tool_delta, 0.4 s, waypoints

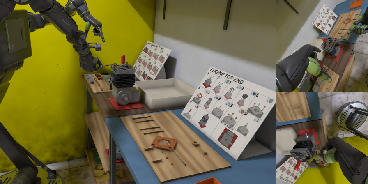R -176 297 1153, 43 26 87, -19 96 -20, 0, tips 16 44 123, 17 53 125, 7 45 63, -10 43 55, -22 42 51. L -239 204 1361, 0 100 -1, -97 0 25, 72, tips 15 12 123, 15 -105 124, 6 -44 75, -10 -40 66, -21 -39 60. Base. Camera 559, 2 35 94, 100 -4 0

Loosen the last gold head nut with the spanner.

R496498512500500500501t508532481i505474487m500500499r500500500l500500500 L500501500500500500499t500500500i500500500m501500500l500500501 B500500500
